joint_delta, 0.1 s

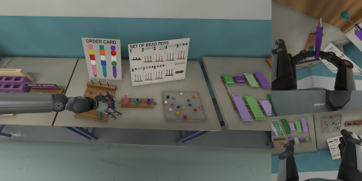R joints 2 141 -2 102 -77 50 16, 393 -501 536, 0 0 -100, 0 100 0, 126, tips 0 -75 145, 23 74 147, 0 74 147, -23 74 147. L joints 67 65 -117 124 -7 -27 -49, 432 148 103, 43 -48 -76, 89 33 31, 9, tips 0 16 129, 23 -91 139, 0 -11 130, -23 -83 143. Torso joints 852. Base. Head 2 59. Camera 122 2 763, 52 2 -86, 4 -100 0

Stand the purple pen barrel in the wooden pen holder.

R501500500500500500500500 L379449519500748481447491t500497498m500505498 B500500500
